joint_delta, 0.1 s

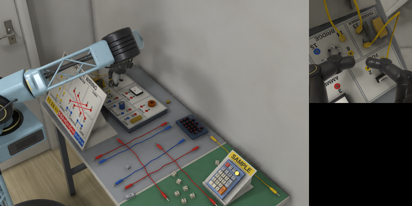R joints 29 69 57 95 -37 55 -24, 683 194 90, -29 35 -89, 53 84 15, 19, tips 0 -22 158, 30 121 160, 0 20 160, -30 121 160. Torso joints 580. Base. Camera -204 -1207 1358, 49 58 -65, 76 -64 1

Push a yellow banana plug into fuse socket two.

R524486516508504521495501t500499501i500504496m500500499r500504496
